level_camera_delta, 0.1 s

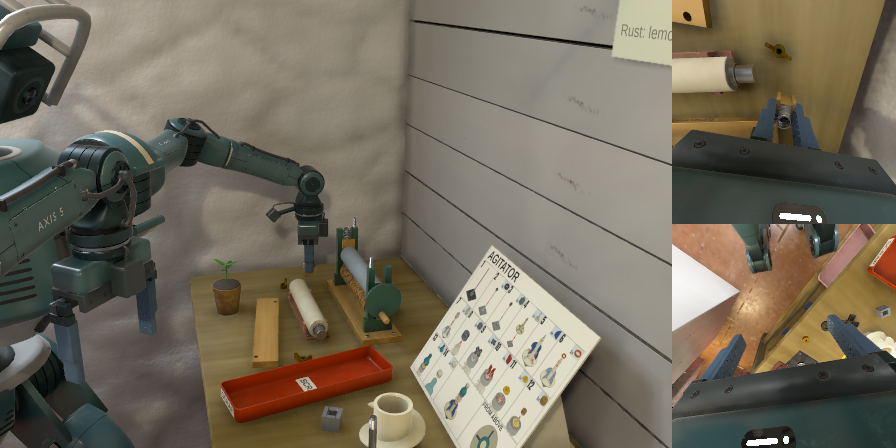R -258 400 691, 0 100 0, 42 0 91, 110. L -58 625 1469, 0 100 0, 0 0 100, 22. Base. Camera 675, 0 33 94, 100 -1 0

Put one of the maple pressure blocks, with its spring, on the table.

L499507499500500500479 B500500500
